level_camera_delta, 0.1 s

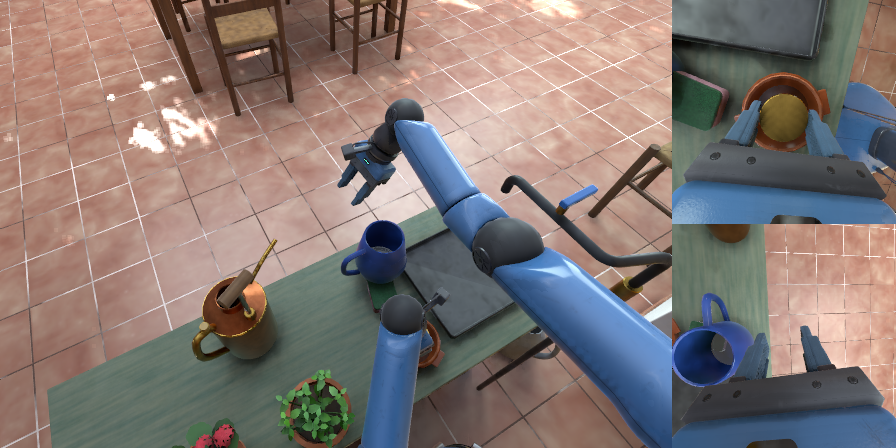R 24 683 562, -45 89 -9, -56 -21 80, 46. L 167 845 267, 27 95 14, 44 0 -90, 62. Camera 902, -1 82 57, 100 2 0

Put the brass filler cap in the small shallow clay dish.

R500500500 L497516500500500499488
